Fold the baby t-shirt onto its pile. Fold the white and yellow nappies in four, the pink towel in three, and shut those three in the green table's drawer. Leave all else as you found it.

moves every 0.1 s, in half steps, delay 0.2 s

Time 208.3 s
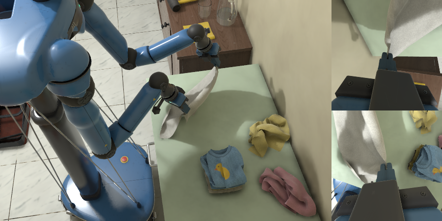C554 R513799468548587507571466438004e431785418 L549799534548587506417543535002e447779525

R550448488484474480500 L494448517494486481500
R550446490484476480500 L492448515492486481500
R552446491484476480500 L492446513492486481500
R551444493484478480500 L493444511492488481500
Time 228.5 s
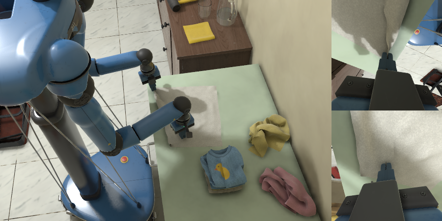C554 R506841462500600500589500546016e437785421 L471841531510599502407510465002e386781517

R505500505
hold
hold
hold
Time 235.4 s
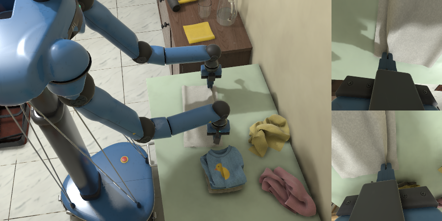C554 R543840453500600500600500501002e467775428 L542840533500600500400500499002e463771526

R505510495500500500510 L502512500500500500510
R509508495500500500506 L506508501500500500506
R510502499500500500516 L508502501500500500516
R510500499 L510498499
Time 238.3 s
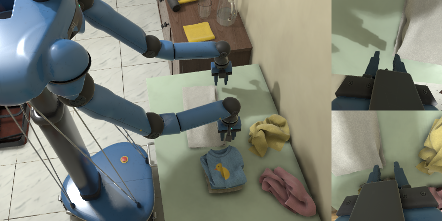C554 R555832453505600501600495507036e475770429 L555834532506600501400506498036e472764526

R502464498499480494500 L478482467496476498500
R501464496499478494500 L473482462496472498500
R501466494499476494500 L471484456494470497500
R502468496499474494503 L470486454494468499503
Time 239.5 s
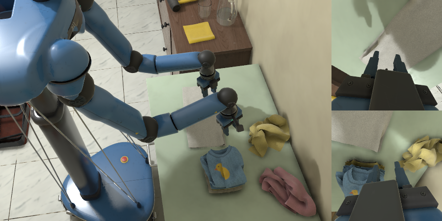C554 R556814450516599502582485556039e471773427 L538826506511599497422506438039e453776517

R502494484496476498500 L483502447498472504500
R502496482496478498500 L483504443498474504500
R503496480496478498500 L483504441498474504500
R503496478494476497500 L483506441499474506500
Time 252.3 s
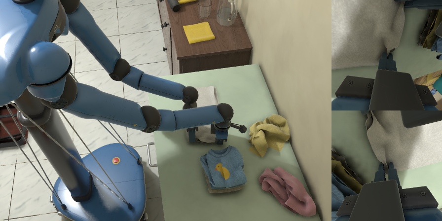C554 R547844454501600503510497599010e474761431 L516842455505592460506460409002e440775506

R499506506
R499506504
hold
R498506502500500500490
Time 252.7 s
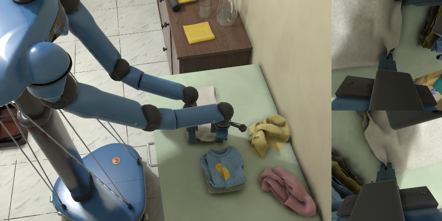C554 R547844456501600503510497599005e475760432 L516842455505592460506460409002e440775506

hold
hold
hold
hold
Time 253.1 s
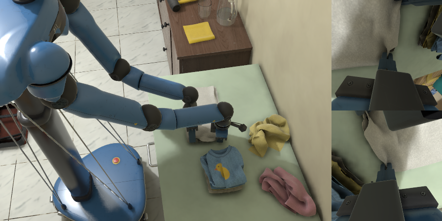C554 R547844456501600503510497599004e474760432 L516842455505592460506460409002e440775506

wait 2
R499484506500500498500 L498480512501504494500
R500460514499500494500 L497460522503510490500
R500444518499500490500 L494450528503512490500
R498438516500502488500 L494448529505512491500
R500438512502502488500 L494448529506512489500
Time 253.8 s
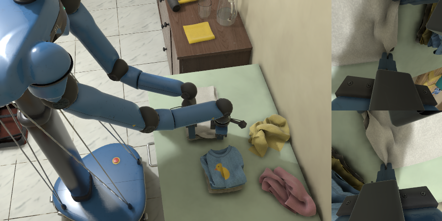C554 R548837458505600503510497599004e470765432 L516835459508592461498461408002e436778508

R503440510502502488500 L496448530506514487500
R503444506502506486500 L498450530508516487500
R502446502504510486500 L498450530508516485500
R500446502506516485500 L498450532510516481500
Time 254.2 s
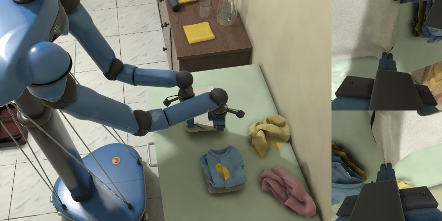C554 R547825461514599504512495599004e465768431 L515825465513592464487465407002e433779510

R496448499508522483500 L498450532513518479500
R494448499508528483500 L500448532513518477500
R494448497510530483500 L500448532515518476500
R494450497512530483500 L500452530517518476500
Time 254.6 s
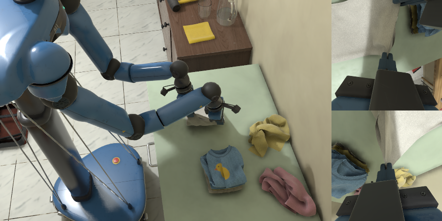C554 R546814461525597506524488596004e459772430 L516814471522592469470476408002e429781512

R492450497514532486500 L503452527517520476500
R492452497514530486500 L501452520517520478500
R492454497514528486500 L502454514519518480500
R491456495514526488500 L503454510521518480500
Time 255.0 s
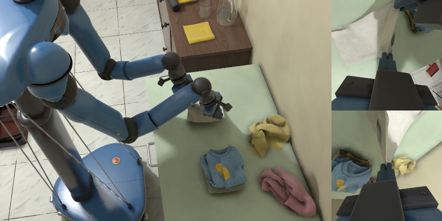C554 R544801461539592509545473585004e452776428 L516801478537590476453496412002e425782513

R489456493513526490500 L503456506521518480500
R487458492513524490500 L503458504520518482500
R485458490515524492500 L505458505522518483500
R483460488515524492500 L505458505522518483500
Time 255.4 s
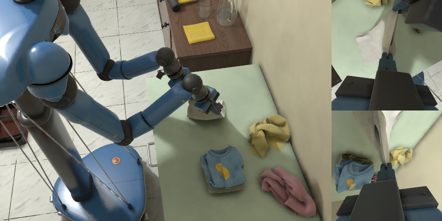C554 R542793460547588510556462573004e449778427 L517793480545588484443514419002e425782512

R483460488515522492500 L503460504522518485500
R482462486515522494500 L504460502524520485500
R482462484515520494500 L504462502524518487500
R482462484515520492500 L503462504524516487500
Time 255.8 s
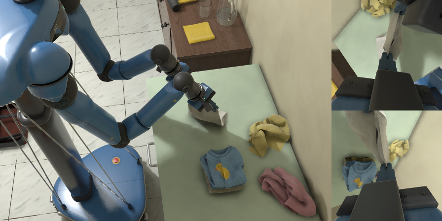C554 R537783457555583511566449556003e444780426 L518783481555583492435537434002e426781510

R482462482515520494500 L504462502524518487500
R482462482515518494500 L502460502522516489500
R482462482515518494500 L502462502522516489500
R483460478515518492500 L502462496522516489500
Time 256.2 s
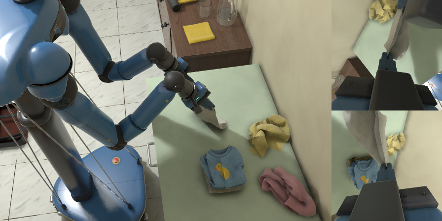C554 R534775454560579512569441541003e442781424 L518776481561579498432552449002e427781508

R483460474513516492500 L503460490519514490500
R482460469513514492500 L502458482519512490500
R482458465511514493500 L503458476519510490500
R485460464511514493500 L504460470519510492500
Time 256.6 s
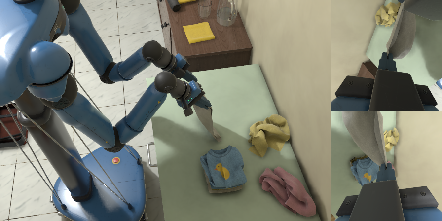C554 R530767449566574513570433526003e439781423 L519767480568574502431564466002e429780506

R486462466511514493500 L506462469519512492500
R488468470513514494500 L506466472517512494500
R489472476511512495500 L503474478517510496500
R492484487506506497500 L500484488510506497500
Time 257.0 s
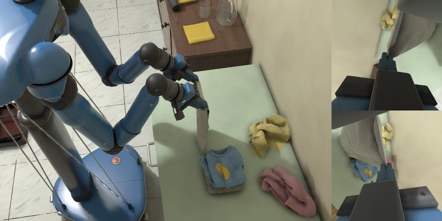C554 R526758441571569512568428512003e439782421 L520758473572569506433572482002e432777500

hold
R500498500
hold
hold
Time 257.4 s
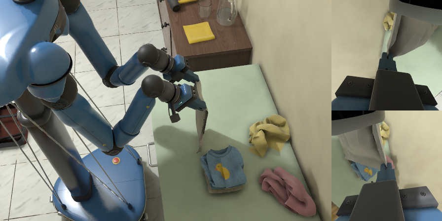C554 R525755439573567512567426506003e438782420 L520755471574567507434574489002e434776497

hold
hold
R500498498
hold
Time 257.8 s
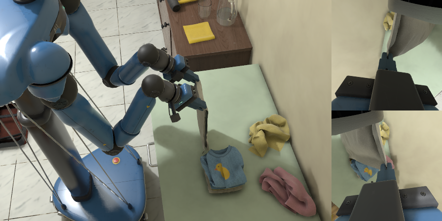C554 R525755439573567512567426507003e439782420 L520755471574567507434574488002e434776497

R500500498500502500500
hold
hold
R498498500
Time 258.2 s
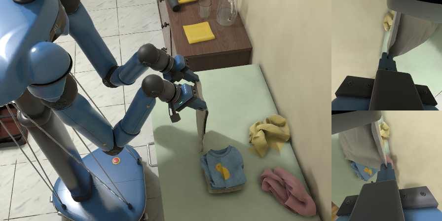C554 R525755439573567512567426506003e439782420 L520755471574567507434574488002e434776497

hold
hold
hold
hold
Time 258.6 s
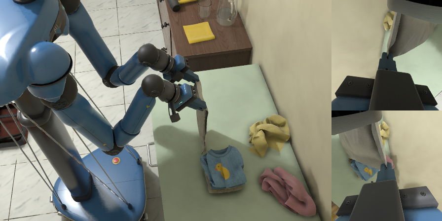C554 R525755439573567512567426506003e439782420 L520755471574567507434574488002e434776497

hold
hold
hold
hold
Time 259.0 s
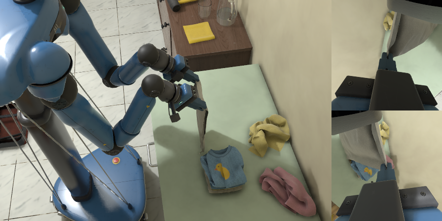C554 R525755439573567512567426506003e439782420 L520755471574567507434574488002e434776497

hold
hold
hold
B498495500
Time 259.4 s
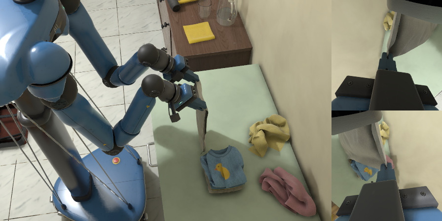C554 R525755439573567512567426506003e439782420 L520755471574567507434574488002e434776497

B495486500
B492477500
B490469500
B488462501
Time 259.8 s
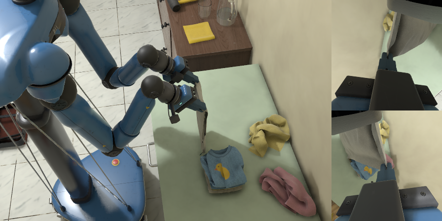C554 R524755435573567511567426507003e437782414 L519756467574567507434574488002e433776491

B486459501
B486460500
B488463500
B490469501
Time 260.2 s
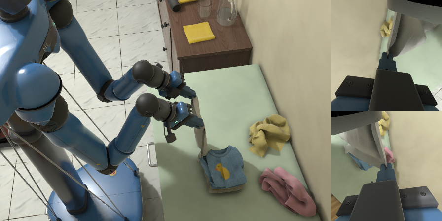C554 R520755415573567512567426506003e434782397 L515755447574567508434574489002e429776474

B492477501
B495486500
hold
hold
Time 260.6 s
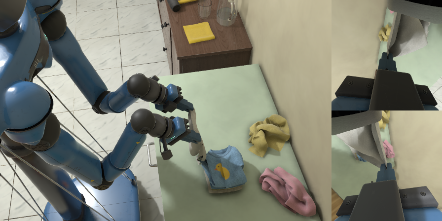C554 R518755404573567512567426506003e432782387 L513755436574567508434574488002e427776464

hold
L501500504
hold
hold
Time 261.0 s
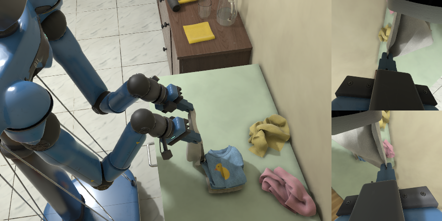C554 R518755405573567512567426507003e432782386 L513756437574567507434574488002e427776463

hold
hold
hold
hold
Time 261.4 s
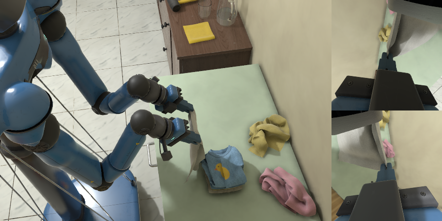C554 R518755404573567512567426506003e432782386 L513755436574567508434574488002e427776463

hold
hold
hold
hold
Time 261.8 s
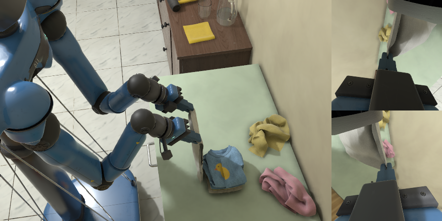C554 R518755405573567512567426506003e432782386 L513755437574567507434574488002e427776463

hold
hold
hold
hold
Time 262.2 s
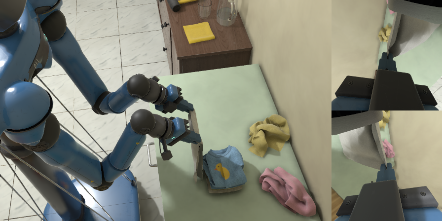C554 R518755405573567512567426506003e432782386 L513755437574567508434574488002e427776463

hold
hold
hold
hold
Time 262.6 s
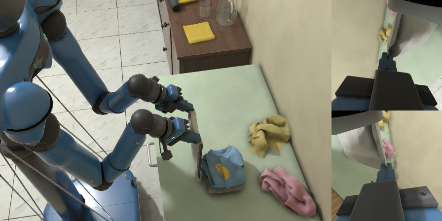C554 R518755405573567512567426506003e432782386 L513755437574567508434574488002e427776463

hold
hold
hold
hold
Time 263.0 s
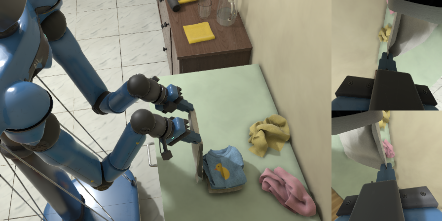C554 R518755405573567512567426506003e432782386 L513755437574567507434574488002e427776463

hold
hold
R502500500 L502500500
R520502503 L520502503
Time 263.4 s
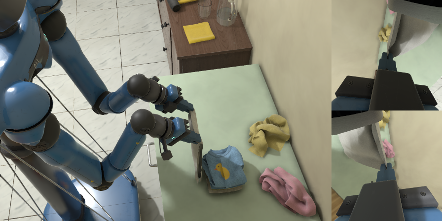C554 R518755405573567512567426506003e432782386 L513755437574567507434574488002e427776463

R536506505 L536506505
R540510503 L540508505
R534512502 L534512504
R514518502 L514518502500502500500
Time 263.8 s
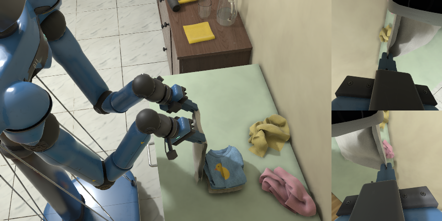C554 R523756405573567512567426506003e434781386 L518756437574567508434574488002e429775463

R492524499500500502500 L492524501500502502500
R474528497499500504500 L474530499499500504500
R464532495499500506500 L464534495499500506500
R458538495499500508500 L458536495499500506500
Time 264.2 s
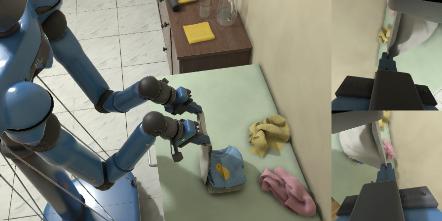C554 R525761405572568512568427507003e433782386 L521761438573568507433573488002e429776464

R455540492499500508500 L454540494499500508500
R453542492499500508500 L452542494501500508500
R452542494499500508500 L452542494501500508500
R450542493499500508500 L450544495499500510500
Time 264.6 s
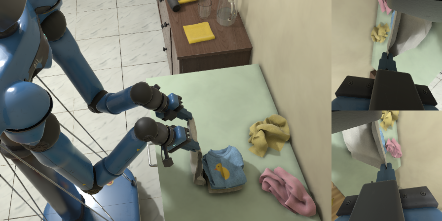C554 R514771404568573511572431507003e420785382 L510771436569572506429569488002e420780468

R448544493499500510500 L450546495499500510500
R450546493499500510500 L450546493499500510500
R450548493499500510500 L452546494499500510500
R451548491499500510500 L450548493499502510500
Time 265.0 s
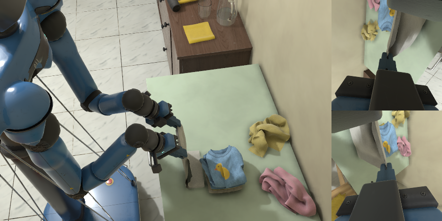C554 R503780403563577511577436508003e407786379 L499781435564577506424564487002e411783472

R449548491499500510500 L448548493499502510500
R448548493498500512500 L448548493498500512500
R450548493498500512500 L450550493500500514500
R454548494498500514500 L456550494500500514500
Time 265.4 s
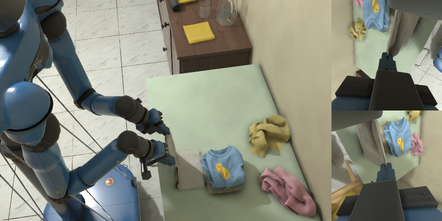C554 R492791401557582510581443509003e394784374 L488791433557582504419558487002e403785477

R460548495498500514500 L462548495498500514500
R468548496498500518500 L468546498498500518500
R474548497497500522500 L472548498497502522500
R480544497497500524500 L480546497497502524500
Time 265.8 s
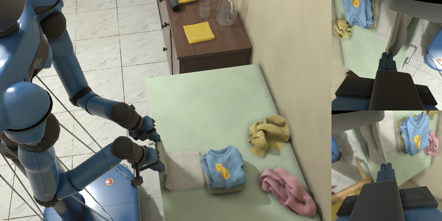C554 R484801400549587509586450510003e387783372 L480801432550587504414550487002e400785480

R486542496497498524500 L488544498497500524500
R506542499497498522500 L506540501497500522500
R526538503497500522500 L526538503497500520500
R540532505497500520500 L539534507497502520500
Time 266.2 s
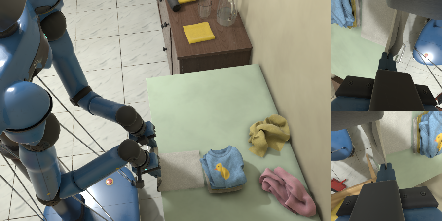C554 R481812400531595508594468512003e391784374 L477812432532595501406532486002e401785480

R542528505498500516500 L541528507498502516500
R526516503 L526516503499500508500
R508502499500500502500
hold
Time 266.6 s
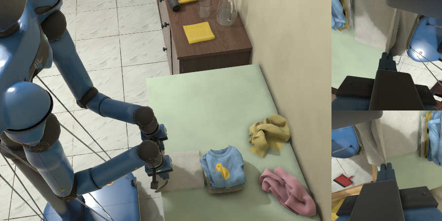C554 R489818401520598506597479512003e403785378 L485818433521598499403521487002e408784476

L496496501500500500500
hold
hold
hold
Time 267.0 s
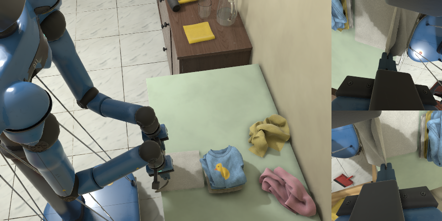C554 R489818401520598506597479512003e403785378 L484818433521598499403521486002e408784476

R500500500
hold
R506504501500500502500 L506504501
R522512503499500506500 L524512503499502504500
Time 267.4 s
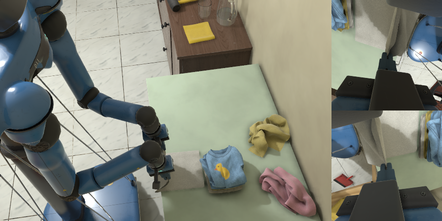C554 R489818401520598506597479512003e404785378 L484818433521598499403521486002e408784476

R538520503499502508500 L539520507499502510500
R546524504499502510500 L547524508501502510500
R546526506499502510500 L549528509501502510500
R544524506499500508500 L547526508499502510500
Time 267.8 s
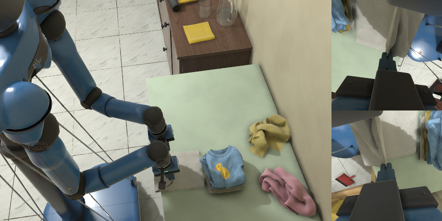C554 R496822402515599506598485511003e412785380 L492822434516599498402516488002e415782474

R542524503499500508500 L543524508499502508500
R540524503499502508500 L539524507499502506500
R538526505497502506500 L539526507501502506500
R538526503497502506500 L541526507501502506500
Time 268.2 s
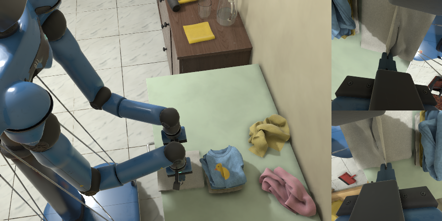C554 R505828403508600505599491511003e424784383 L502828435509600497401509489002e425779471

R538526503499502506500 L539526507501502506500
R534526502499502504500 L533528506
R528528502497502504500 L529528506501500504500
R524528501497500506500 L524528505501500506500
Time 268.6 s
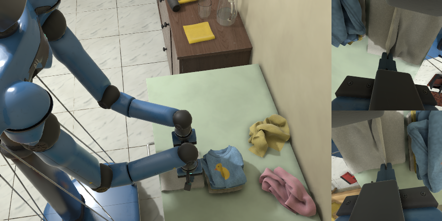C554 R513834404504600504599496510003e433782384 L510834436505600498401505490002e433775469

R522526501497500506500 L520528505501500506500
R518524500497500504500 L518526504
R514518502498500502510 L518518504502500502510
R512508502498500500504 L514508504502500502506
